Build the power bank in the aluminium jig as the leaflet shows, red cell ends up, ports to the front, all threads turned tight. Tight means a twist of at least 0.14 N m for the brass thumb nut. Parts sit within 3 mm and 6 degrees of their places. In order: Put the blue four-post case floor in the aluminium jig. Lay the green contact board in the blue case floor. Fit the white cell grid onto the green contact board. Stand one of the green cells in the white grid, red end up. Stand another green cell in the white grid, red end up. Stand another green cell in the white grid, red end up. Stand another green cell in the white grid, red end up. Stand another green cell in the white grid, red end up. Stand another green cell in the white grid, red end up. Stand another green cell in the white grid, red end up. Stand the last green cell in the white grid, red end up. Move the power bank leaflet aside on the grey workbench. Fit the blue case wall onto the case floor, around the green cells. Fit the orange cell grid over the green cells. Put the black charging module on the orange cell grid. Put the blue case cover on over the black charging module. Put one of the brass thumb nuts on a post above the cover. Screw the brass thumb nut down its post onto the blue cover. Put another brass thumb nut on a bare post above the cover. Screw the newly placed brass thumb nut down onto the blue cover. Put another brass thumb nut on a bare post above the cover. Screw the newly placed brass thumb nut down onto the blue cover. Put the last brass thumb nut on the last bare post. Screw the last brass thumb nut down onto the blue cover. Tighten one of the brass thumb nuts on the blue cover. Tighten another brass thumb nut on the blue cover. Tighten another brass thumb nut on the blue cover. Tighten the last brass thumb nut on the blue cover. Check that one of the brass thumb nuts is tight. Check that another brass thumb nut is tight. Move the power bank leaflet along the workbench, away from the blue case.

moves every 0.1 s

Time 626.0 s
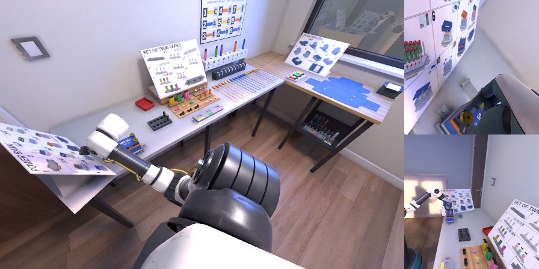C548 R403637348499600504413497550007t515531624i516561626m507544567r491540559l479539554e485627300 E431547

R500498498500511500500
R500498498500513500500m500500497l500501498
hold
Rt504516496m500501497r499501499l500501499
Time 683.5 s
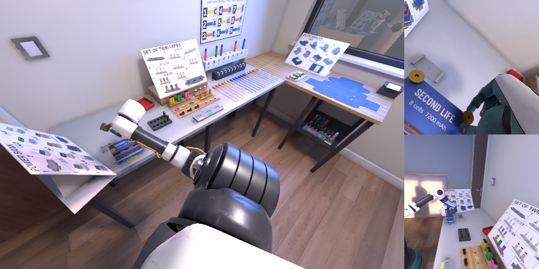C548 R417637373500600500430500572007t515531624i516562625m506544573r490540565l479539559e499620320 E431547

Rt502516495i503484494m500500497l501500497
Rt501517495i502483494m500500497r500500497
Rm500500497r500500497l501501497
Rm500500497r500500497
Rm500500497r500500497l500500498
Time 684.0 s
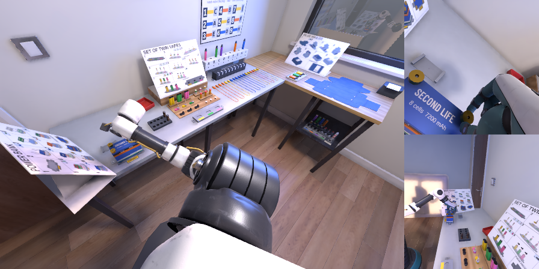C548 R417637372500600500430500572006t515532624i515562625m507544568r490540561l479540555e499620319 E431547

Rm500500497r500500497l500500498
hold
R500498499500504500500t503525490i505476490m500500497r500501498l500501498
R501498499500511500500t504532486i506469485
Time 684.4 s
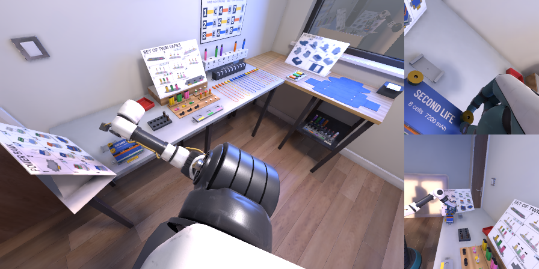C548 R417637372500600500433500574006t515532624i515561625m507544565r491540558l479540552e498621319 E431547

R501498499500516500500t504533485i507468484m500501497
R501498499500518500500t504533485r499501499l500501499
R501498499500514500500
R501498499501508500500
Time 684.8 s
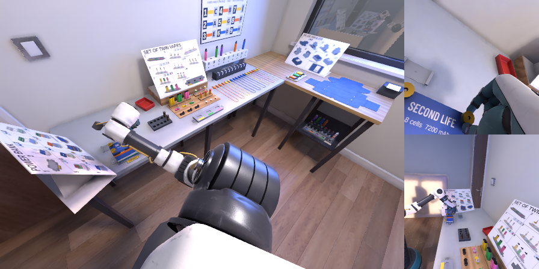C548 R417637373500600500449500586006t511533624i515561625m507545563r490541557l478541552e493622315 E431547

Rt509533485r500501499
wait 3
R502498500
Rt510534484r500501499
hold
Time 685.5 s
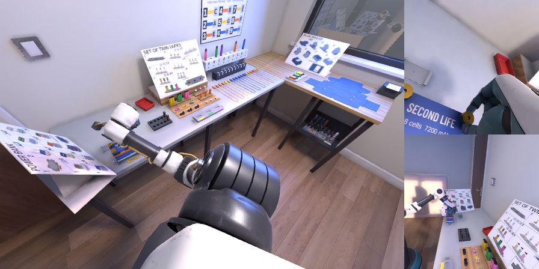C548 R417637373500600500451500587006t512532624i516561625m507545563r490542556l478541551e493622314 E431547

hold
R502498500500502500500
R502498500500504500500
hold
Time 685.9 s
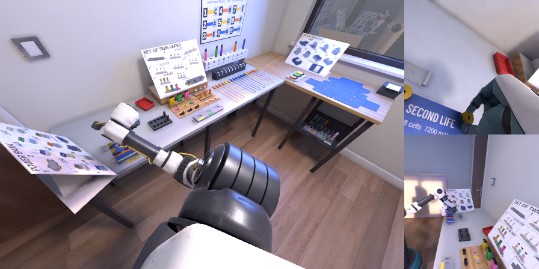C548 R417637373499600500453500588006t513532624i516561625m507545563r490543556l478541551e492622314 E431547

hold
hold
R502498499500503499500
R502498499500505499500
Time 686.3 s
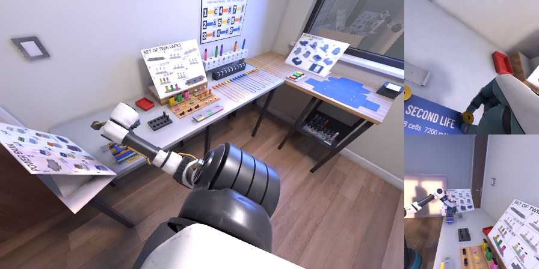C548 R417637373500600500454500589006t513532624i516561625m507545563r490543556l478541551e491622314 E431547

Rt510534484i506469485
hold
hold
R502498499500503500500
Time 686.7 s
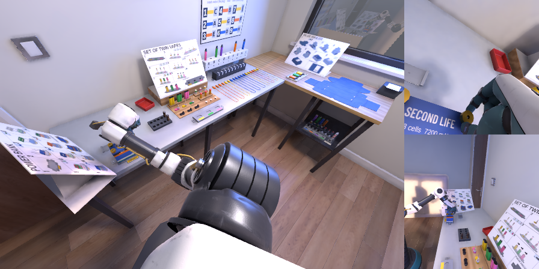C548 R417637373500600500458500591006t514533624i517561625m507545563r490543556l478541551e491622313 E431547

R501498499500505500500
R501498499501504500500
hold
R501498499500501500500
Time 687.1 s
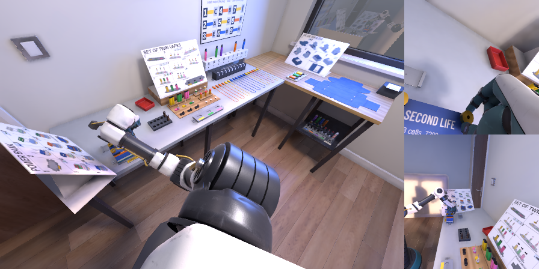C548 R417637373500600500462500592006t513533624i517561625m507545563r490543556l478541551e490623312 E431547

Rt511534484
hold
hold
hold
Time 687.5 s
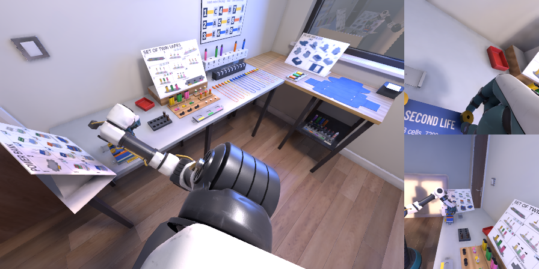C548 R417637373500600500462500593006t514532624i517561625m507545563r490543556l478541551e489622312 E431547

R501498499500502500500
hold
hold
Rt511534484
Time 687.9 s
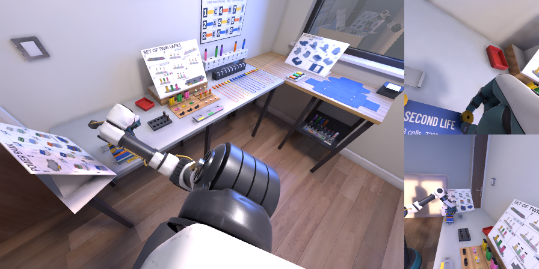C548 R417637373500600500463500593006t514532624i517561625m507545563r490543556l478541551e489623312 E431547

hold
hold
R500498499500501500500
R500498499500503500500t512534484
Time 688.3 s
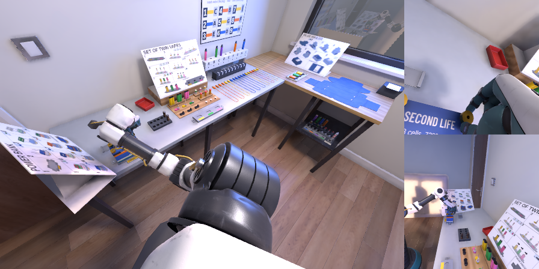C548 R417637373500600500464500593006t514532624i517561625m507545563r490543556l478541551e489622312 E431547

hold
hold
hold
R500498499500502500500
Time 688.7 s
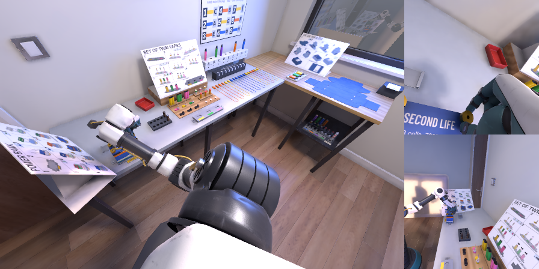C548 R417637373500600500466500594006t515532624i517561625m507545563r490543556l478541551e488622312 E431547

R500498499500504500500
hold
R499498498501502500500
hold
